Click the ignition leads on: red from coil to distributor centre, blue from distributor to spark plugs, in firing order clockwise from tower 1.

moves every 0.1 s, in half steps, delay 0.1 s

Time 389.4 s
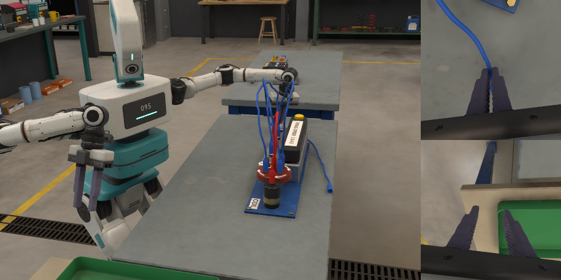C523 R400671530483593467589500453044e338624555 L569700755484597520403488477006e511638766

L389500482502476507500
L389500480503476505500
L392500477505474505500
L399500468505474505500
L409500452505472505500
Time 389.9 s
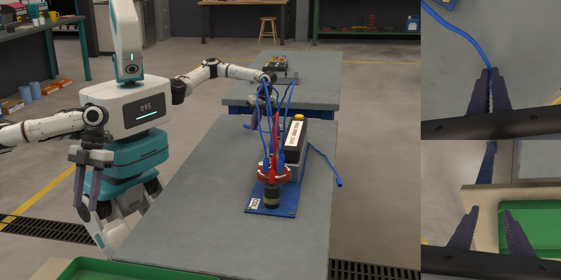C523 R400671531483593467589500453044e339624555 L539700749476595519412487454006e495632778

L419498436505470503500e490504506
L431498423505470503500
L438500410508470502500
L441500407510468502500
L442500405508468502500
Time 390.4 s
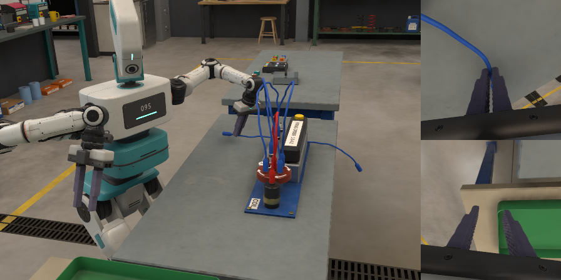C523 R400671531483593467589500453044e339624555 L519700730469593519428490431006e494632778

L442500405508468502500
L441500407510468501500
L441500407510468501500
L441500407510468501500
L441500407510468502500
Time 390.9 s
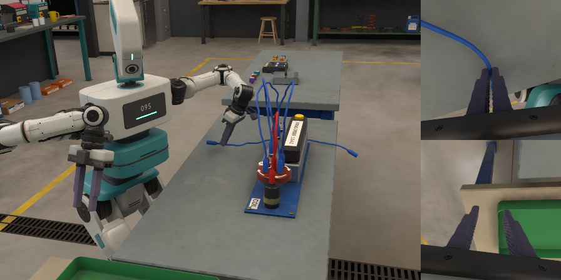C523 R400671530483593467589500454044e339624555 L503700705463591518451497413006e509638768

L441500407510468502500e560524424
L441500407510468502500e555524413
L444500403510470502500e552524410
L439500400504470507500
L421496387496472516500
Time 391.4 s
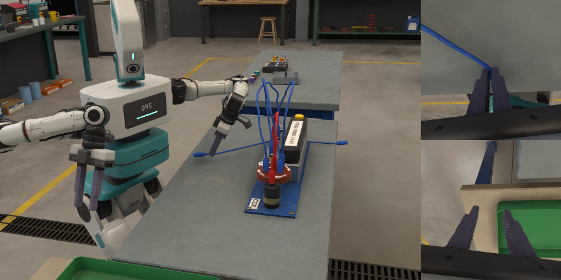C523 R401671531482592466589500454044e339624555 L492701682462591518479511403006e525645746

R493504496 L524502529504506491500
hold
R504496507 L530500543
hold
L502500499502500499500
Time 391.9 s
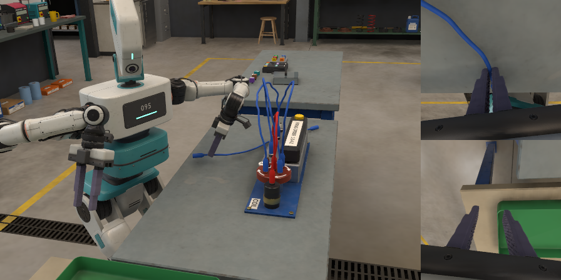C523 R401671531483593467589500454044e338624555 L491701681462591518479510403006e526646744

hold
hold
hold
hold
hold
L496500491500498502500
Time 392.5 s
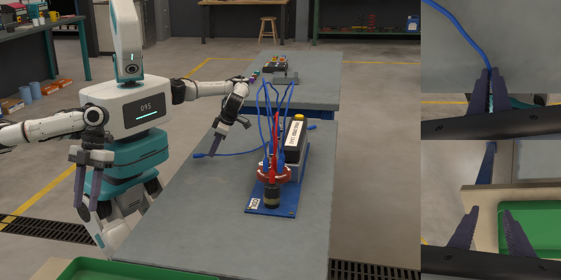C523 R401672531483593467589500454044e339624555 L491701681462591518479511403006e526646743

L489500479498494501500
L481500462497490503500
L474500448494488507500
L469502434494484509500
L465502425494480509500
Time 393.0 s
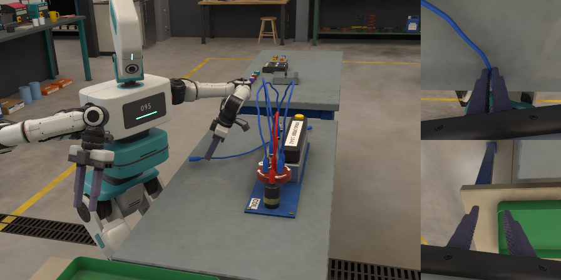C523 R401672531483593467589500454044e339624555 L487701672457590513487508401006e528648738

L462500422493480511500
L462500422493480511500
L462500422493480511500e508510452
L462500422493480513500
L462500420493480513500
